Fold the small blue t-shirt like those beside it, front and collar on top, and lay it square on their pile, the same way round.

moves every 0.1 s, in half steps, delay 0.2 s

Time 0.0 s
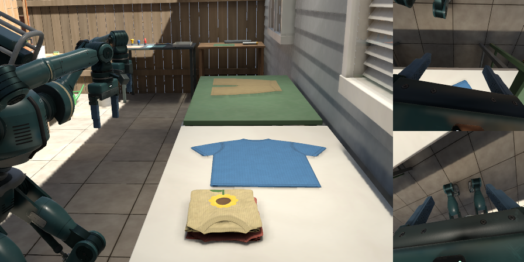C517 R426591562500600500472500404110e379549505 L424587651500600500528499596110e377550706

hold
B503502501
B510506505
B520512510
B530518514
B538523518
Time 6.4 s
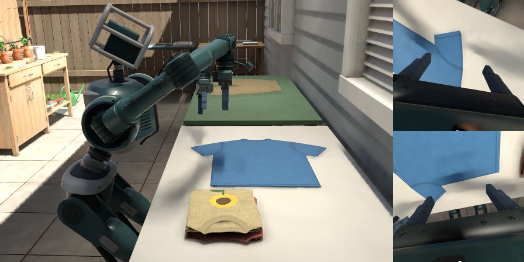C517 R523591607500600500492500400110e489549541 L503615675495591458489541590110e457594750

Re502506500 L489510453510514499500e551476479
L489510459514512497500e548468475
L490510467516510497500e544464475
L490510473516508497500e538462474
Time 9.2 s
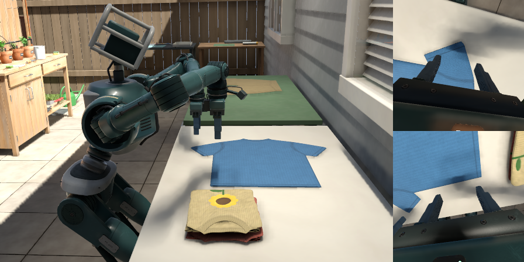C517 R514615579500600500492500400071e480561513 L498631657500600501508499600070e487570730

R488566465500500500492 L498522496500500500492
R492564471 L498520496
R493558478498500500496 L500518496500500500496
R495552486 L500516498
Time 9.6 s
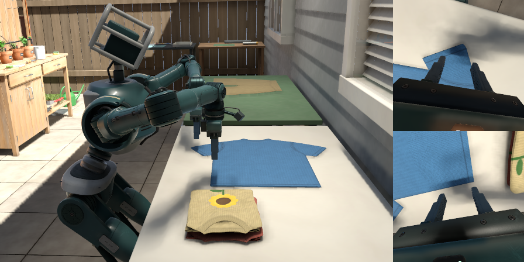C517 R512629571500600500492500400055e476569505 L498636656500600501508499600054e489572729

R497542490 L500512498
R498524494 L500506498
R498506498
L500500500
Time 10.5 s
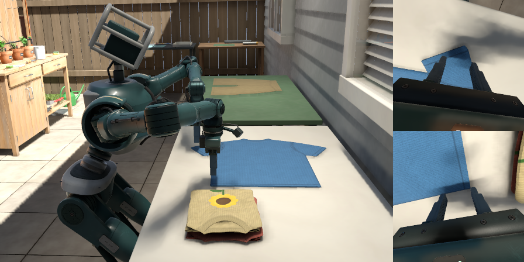C517 R511639569500600500492500400051e476573503 L498639655500600501508499600050e490573729

R500526504e506510502 L504524496498498500500e506504494
R500516502 L504514498
hold
hold
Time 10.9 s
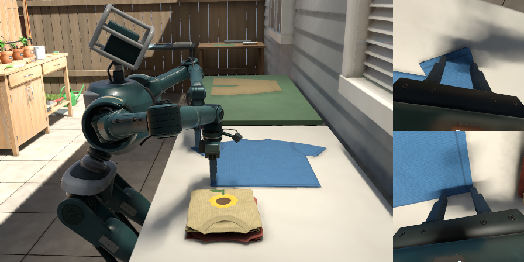C517 R510644570501600500493500400051e478575504 L499644654500600500507500600050e492575727

R500500500 L498500500
hold
R500502500 L500502500
R500504500 L500504500
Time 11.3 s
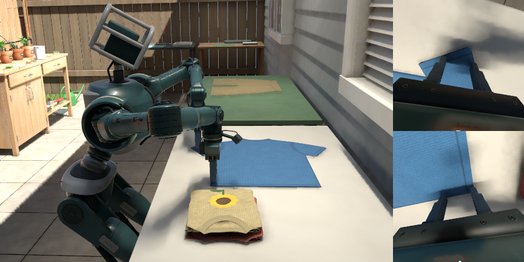C517 R510645570501600500493500400051e478575504 L499645654500600500507500600050e492575727

R500506500 L500506500
R500506500 L500506500
R500506500 L500506500
R500506500 L500506500
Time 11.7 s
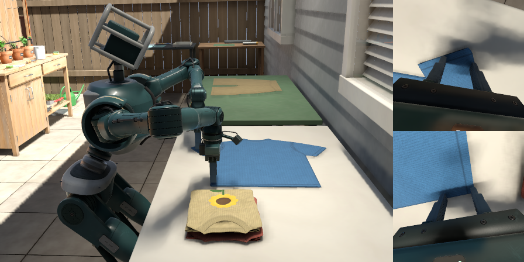C517 R510646570500600500493500400051e478575504 L499646654500600500507500600050e492576727

R500506500 L500504500
R500506500 L500504500
R500506500 L500506500
R500506500
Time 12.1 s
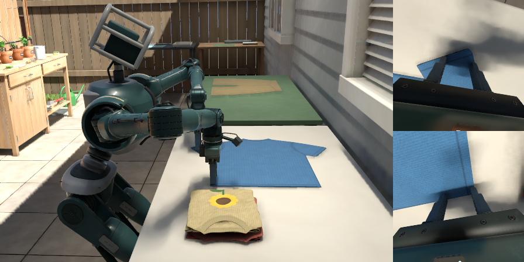C517 R510647570501600500493500400051e478576504 L499647654500600500507500600050e492576727

L500502500
hold
hold
hold
R500502500 L500502500
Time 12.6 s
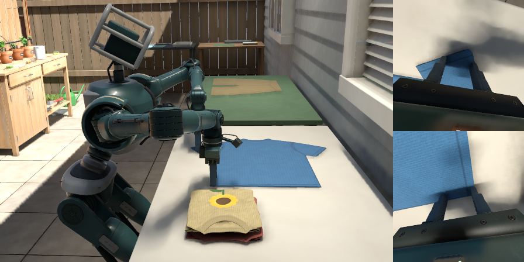C517 R510648570500600500493500400051e478576504 L499648654500600500507500600050e493576727

R500504500 L500504500
R500506500 L500506500
R500506500 L500506500
R500506500 L500506500
R500508500502500500497 L500506500500500500497
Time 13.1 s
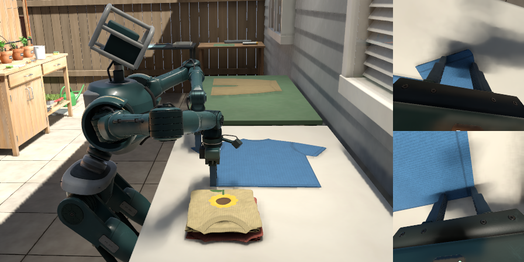C517 R510649570501600500493500400051e479577504 L499648654500600500507500600050e493577727

R500508500502500500509 L500506500500500500509
R500506500500500502495 L500506500500500500494
R500506502 L500504500
R500506504500500500490 L500504500500500502490
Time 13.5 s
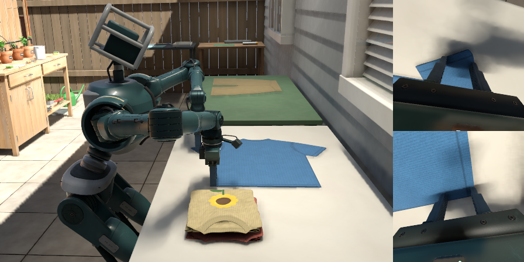C517 R510649570501600500493500400045e479577504 L499648654501600500507500600048e493577727

R500506506
R500506506502500502495 L500506500500502500492
R500506506502500502500
R500506504500500500493 L500504502500500500493
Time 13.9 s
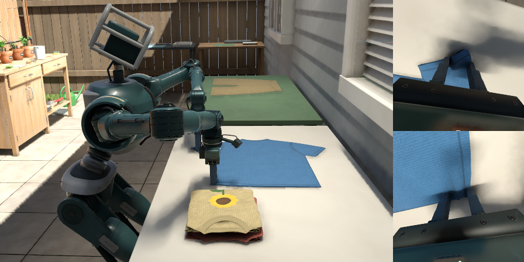C517 R511649571501600500493500400031e479577505 L499648654501600500507500600030e493577727

R500506506
R500506506500500502494 L500506502500500502494
R500506506
R500506506502500500493 L500506500502500500494
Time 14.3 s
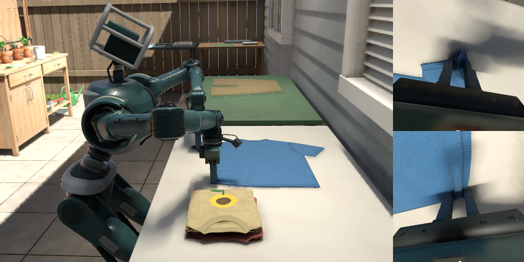C517 R511649572501600500493500400018e480577506 L499648654500600500508500600018e493577727

R500506506
R500506504500500502496 L500504502500500500495
R500506506
R500506506500500500495 L500506502500500502495
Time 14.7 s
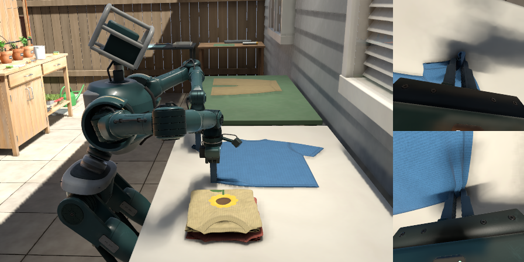C517 R511649573501600500492500400006e481577506 L499648654501600500507500600005e493577727

R500506506
R500506506
hold
hold
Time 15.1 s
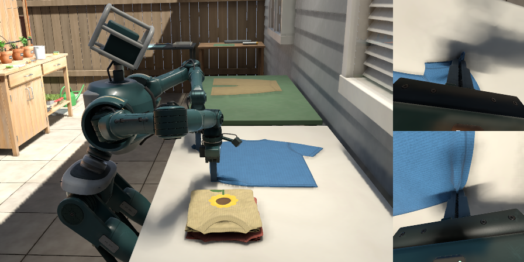C517 R511649574501600500492500400003e482576507 L499648654500600499507501600004e493577727

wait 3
R504498500502500506500 L506486500502500504500
R508488501501500512500 L516466499502500506500
R510482499501500512500 L522458497502500506500
R510480499501500512500 L524460498502500506500
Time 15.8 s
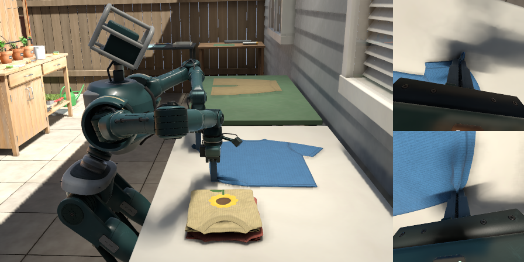C517 R511648574498600500492500400003e482577508 L500646654498600500507500600004e493576727

R510480499501500512500 L528462498500500506500
R512482499499500510500 L530466498499500508500
R514484499499500510500 L530468498501500508500
R514484499501500512500 L530468498502500506500
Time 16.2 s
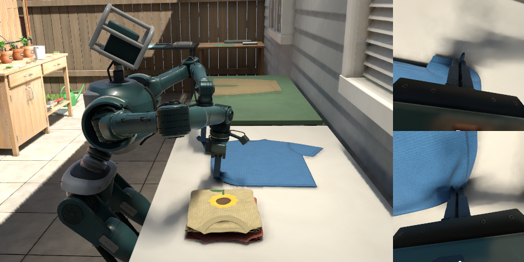C517 R514644574489599501493500400003e484576509 L506637654493600500507500600004e493573726

R514486499501500512500 L530470498500500506500
R514486499501500512500 L532472498500500506500e507486484
R514486499501500510500 L536472496502502506500
R516486499499500510500 L538472497502502506500
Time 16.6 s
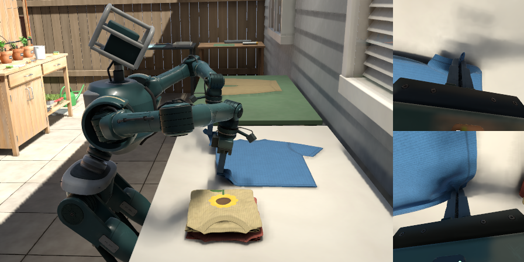C517 R517640574480598502493500400003e486576512 L513630653487599501507500600004e495571723

R518486499499500512500 L538474497502500506500
R518486499501500512500 L540476497502500506500
R520488497501500510500 L544478495500500506500
R522492497501500510500 L548482495500500506500
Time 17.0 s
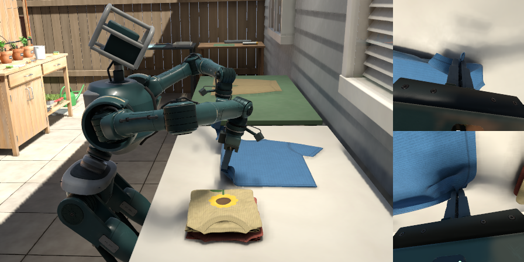C517 R521637574472596502493500400003e489576515 L521624652482598502508499600004e498569718

R522496497499500512500 L550496497501500508500
R520502497499500512500 L548510497502500506500
R520508497501500512500 L546518497502500506500e520506467
R518510499501500510500 L542520497500500506500
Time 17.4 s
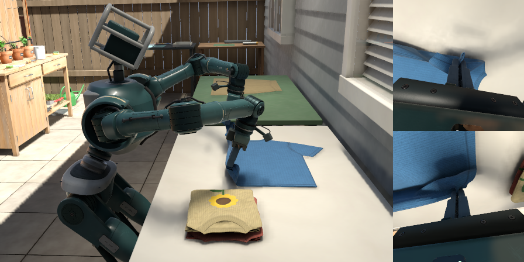C517 R526635573463593503493500400003e492577520 L532621651476597502508499600004e503570711

R518508499501500510500 L538520497500500506500
R516510499499500512500 L536522498502500506500
R516512497499500512500 L534524498502500506500
R514510499501500510500 L532524498500500506500
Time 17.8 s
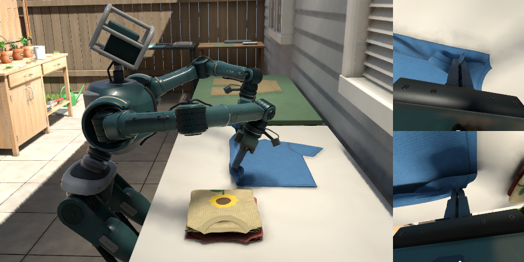C517 R530637573455589504493500400003e496581525 L541625651471596503508500600004e507573704

R508506501 L520516499
hold
hold
hold
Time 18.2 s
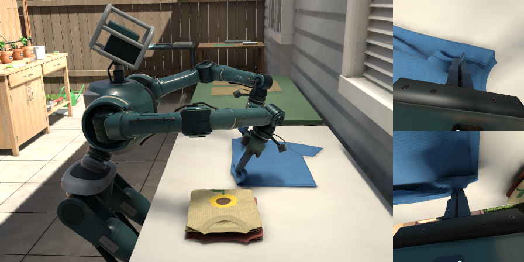C517 R532639573450586504493500400003e498583528 L546629650468595503507500600004e509576700

hold
hold
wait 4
R506502498500500502500 L508506499
R512504499500500504500 L518514497
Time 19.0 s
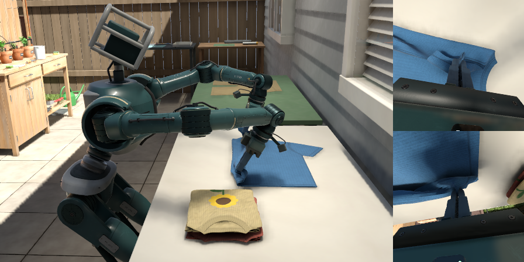C517 R532639573450587504493500400003e498583528 L546629650468595503507500600004e509575700

R516506499500500504500 L526520498
R516508497500500504500 L530522498500502502500
R518508497500500504500 L530524498
R520510495500500504500 L530528498
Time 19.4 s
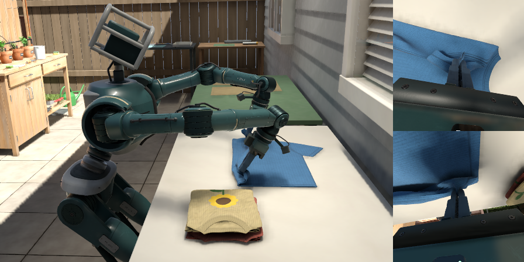C517 R535640572448585504493500400003e500584532 L551633650467594503508500600004e511578696

R520510497500500504500 L530528498
R518512497500500504500 L528526498500500500500
R516510497500500504500 L526524498
R514510497500500504500 L522524497
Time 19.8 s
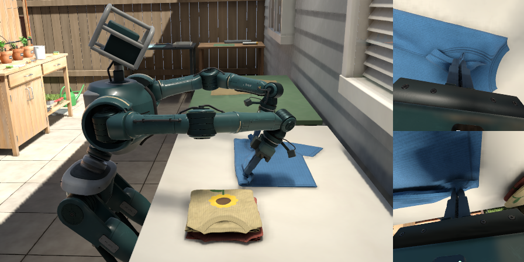C517 R540642572445583504492500400003e502587538 L558639649466594503508500600004e513583689

R512510497 L518522499500500500500
R508508499498500502500 L514518501
R504506498 L508510501
hold
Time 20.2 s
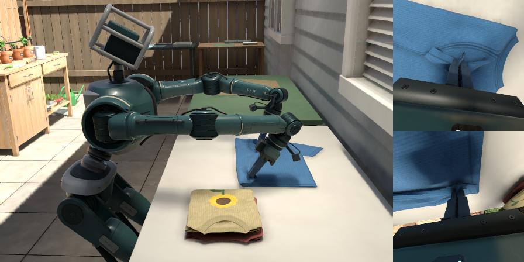C517 R542644571443582504492500400003e504590543 L562643649466594503508500600004e515586683

R500500500
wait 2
R498500500 L498500500 B501500500
R494500500 L492500499 B503500500
R488500499 L488500499 B506500500
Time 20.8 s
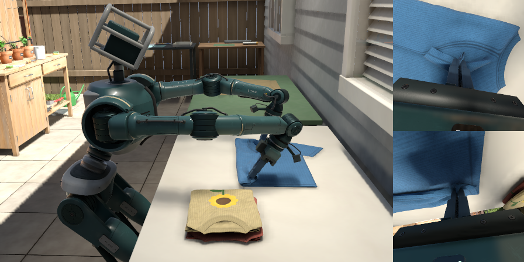C517 R542644571443582504492499400003e504590543 L562644649466594503508500600004e515587683

R484500501 L484498501 B508500500
R480502501e494490476 L480498501500500502500 B510501500
R476500500e492486473 L476500500 B512501500
R474500500 L474500500 B513501500
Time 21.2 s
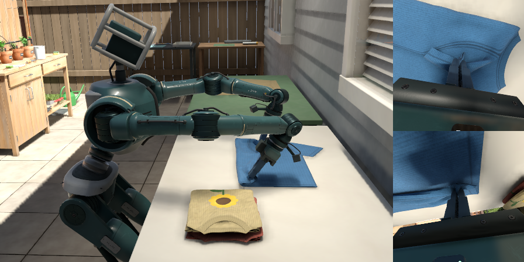C517 R542644571443582504492499400003e506589538 L562643649466594503508500600004e517585688

R472500500 L472500500e490486529 B514500501
R470500500 L470500502 B515500501
R472500500 L470500502 B515501500
R472500502 L470500500 B515501500
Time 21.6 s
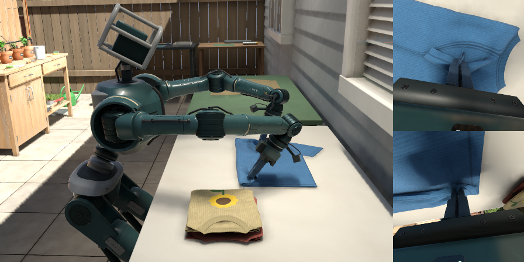C517 R542644571443582504492499400003e509587533 L562644649466594503508500600004e521584692

R472500502 L472500500 B514501500
R472500500 L472498500 B514500500
R476500500 L476500500 B512500500
R478500501 L480500501 B511501501
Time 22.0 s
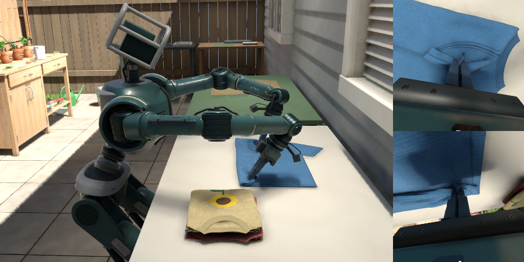C517 R542644571443582504493499400003e513586527 L562644649466594503508500600004e526582698

R482500501 L482498501 B509501501
R486500501 L486498501 B507500500
R490500499 L490500499 B504500500
R496500500502500500500 B502500500
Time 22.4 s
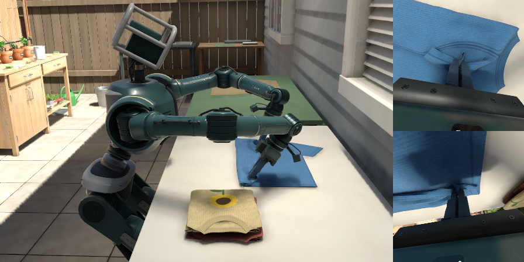C517 R543644571443582504493499400003e516585523 L562644649466594503508500600004e530582702

hold
hold
R500500500
L500500500
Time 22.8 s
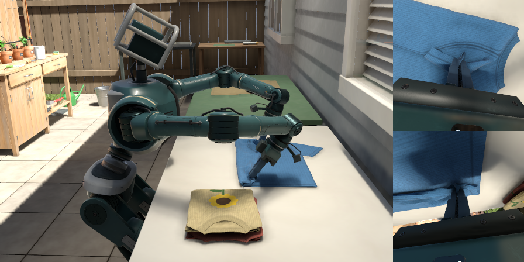C517 R542644571443582504493500400003e517585522 L562644649466594503508500600004e530582702

R494496500 L490490501500500502500
R484492499 L474476502500500504500
R478490499 L466468504500500504500
R478490501 L462468503502500506500
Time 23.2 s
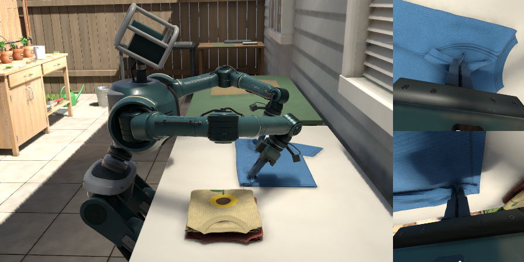C517 R541644571443582504493500400003e516585521 L559641649465594503508500600004e529581703

R478490501 L462470503501500508500
R476490498 L462472503499500508500
R474492500 L462474503500500506500
R474494500 L460478503500500506500
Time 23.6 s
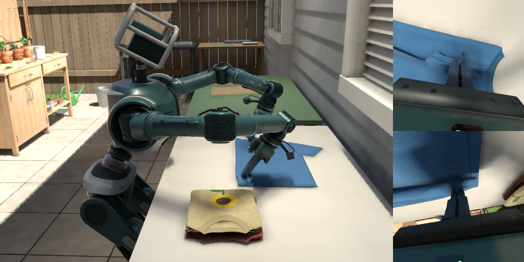C517 R536641571443582504493500400003e513584518 L551634650460592503508500600004e527578708

R472494500 L456480503502500506500
R470494502 L452480503502500506500e487486517
R464496502500500502500 L446480504500500506500e483482521
R462496501500500504500 L441482506500500506500e482490523
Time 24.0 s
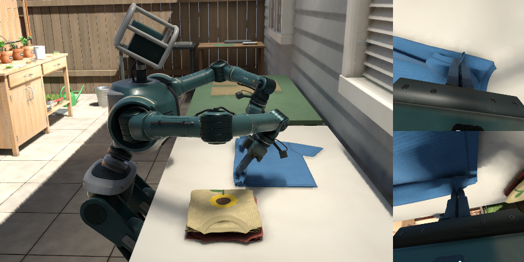C517 R529640571443582504493500400003e511583514 L541630651457590504508500600004e524576712

R464496502 L444484504500500506500
R464498502500500504500e489494487 L450484503500500506500
R470498502502500506500 L458486503502500506500
R480498501 L470492502502500506500
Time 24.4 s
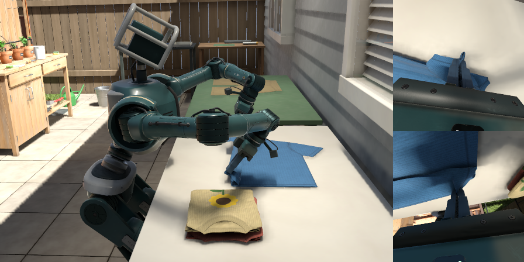C517 R521639572441580504492500400003e508582511 L529626652453588503508500600004e520574717

R490500499500500504500 L484498501499500508500
R498500498500502506500 L498500500499500508500
R506500498500500506500 L512504499500500506500
R512500497500500506500 L522508497502500506500
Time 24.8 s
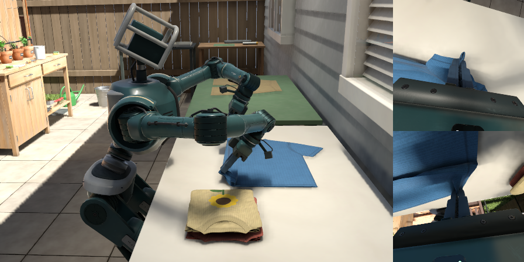C517 R518639572438578505492500400003e508583510 L525625652449586504508500600004e520574717

R518502497500500506500 L530512498501502508500
R520502497500500504500 L534514498501502508500
R522502497500500504500 L536514498500500506500
R522500497502500506500 L536514498500500506500e516508477
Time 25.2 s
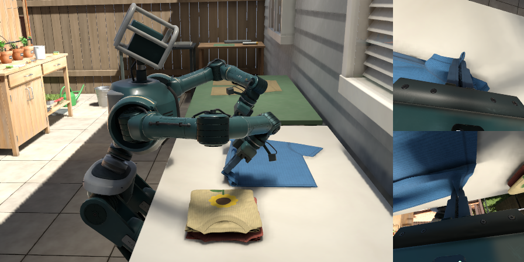C517 R522639571434575505492500400003e510584512 L531627652444583505508500600004e523577713

R520500497502500506500 L536516496501500508500e518508471
R520502497500500506500 L534518496501500508500e516510473
R518502499500500506500 L530516498500500506500
R518504499500500504500 L528516498500500504500
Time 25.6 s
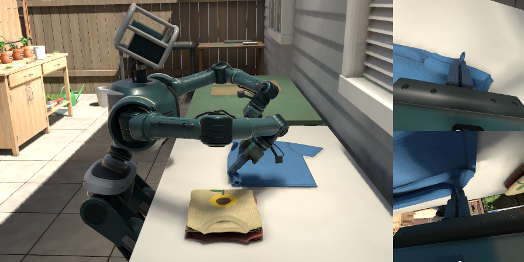C517 R527639570431572506492500400003e512585515 L539631651439579505508500600004e527579707

R516504497500500504500 L526516498502500506500
R516504499500500506500 L524518498502500506500
R516506499500500506500 L524520498500500506500
R514506499500500506500 L526520500500500506500
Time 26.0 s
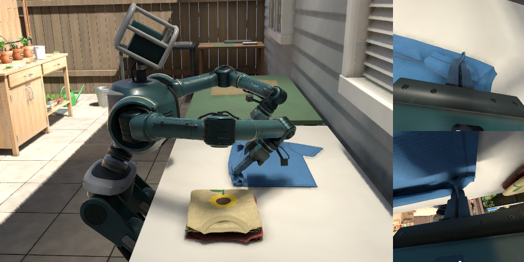C517 R530640570428569506492500400003e514587518 L545634650435576505508500600004e530582702

R514508499e511502517 L524520498502500506500
R514508499502500504500e511494519 L524522498502500506500
R514508499502500506500e511494521 L524522498500500504500
R516508497500500506500e511500521 L522522499500502504500
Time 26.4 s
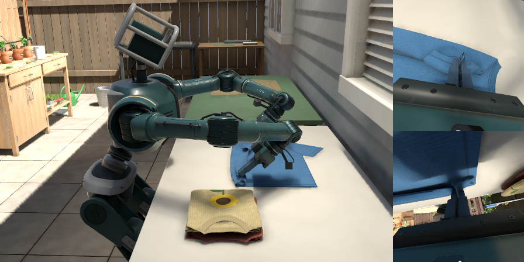C517 R534642570425566506492500400003e517588522 L550639650431572505507500600004e533587696

R512506499e507500515 L516518499
L506508500500500502500
hold
L500500500
